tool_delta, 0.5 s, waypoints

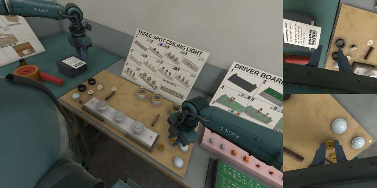R 196 483 244, 0 100 1, 39 1 -92, 23. L -258 380 619, 0 100 1, 86 0 -50, 39. Base. Camera 512, 9 70 71, 99 -13 0

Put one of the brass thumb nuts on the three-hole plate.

R444441440499500484477 L500500500 B500500500
